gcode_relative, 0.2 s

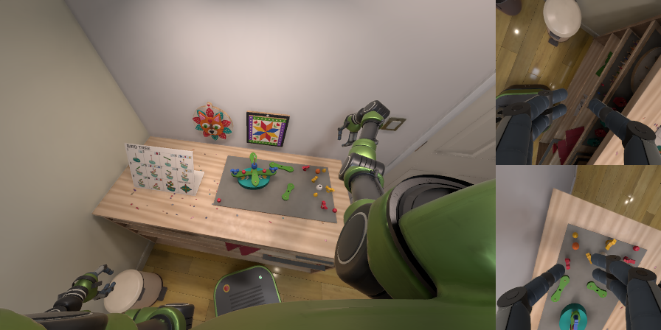R 607 -703 308, -5 0 -100, -100 0 5, 35, tips 0 -27 146, 12 25 147, -12 26 147. L 288 531 122, 26 0 -97, 97 -2 26, 28, tips 0 23 146, 12 -23 147, -12 -23 147. Base. Camera 105 -21 963, 58 -16 -80, -26 -97 0

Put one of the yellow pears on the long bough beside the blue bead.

T1 G91 G1 X-0.3 Y0.2 Z-5.5 A0.0 B0.0 C0.0 S35.1
T2 G91 G1 X0.0 Y0.0 Z0.0 A0.0 B0.0 C0.0 S28.6
